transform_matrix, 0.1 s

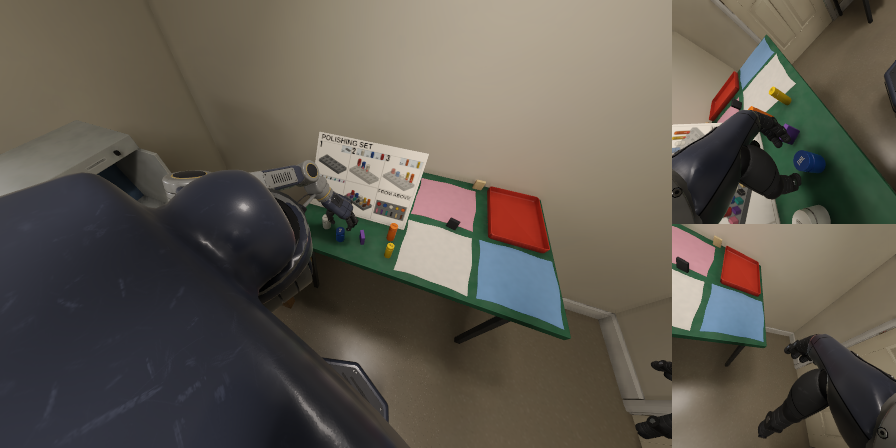R 461 -239 310, 0 0 -100, 100 0 0, 96, tips 15 -12 123, 21 106 124, 4 106 125, -13 107 122, -28 104 102. L 399 442 95, 12 7 -99, -50 86 0, 46, tips 15 -16 125, 24 -77 126, 6 -78 125, -10 -40 66, -21 -39 60. Base. Head 52 52. Camera 79 60 738, 38 48 -79, 79 -62 0
right matrix: 0.000 1.000 -0.002 0.461 1.000 0.000 0.001 -0.239 0.001 -0.002 -1.000 0.310; gripper: 0.096; thumb: 0.015 -0.012 0.123; index: 0.021 0.106 0.124; middle: 0.004 0.106 0.125; ring: -0.013 0.107 0.122; little: -0.028 0.104 0.102
left matrix: -0.856 -0.503 0.121 0.399 -0.498 0.864 0.070 0.442 -0.140 -0.001 -0.990 0.095; gripper: 0.046; thumb: 0.015 -0.016 0.125; index: 0.024 -0.077 0.126; middle: 0.006 -0.078 0.125; ring: -0.010 -0.040 0.066; little: -0.021 -0.039 0.060
base: 0.000 0.000 0.000
head: 0.906 0.909

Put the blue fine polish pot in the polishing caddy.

left matrix: -0.856 -0.503 0.121 0.400 -0.498 0.864 0.070 0.442 -0.140 -0.001 -0.990 0.093; little: -0.021 -0.040 0.060
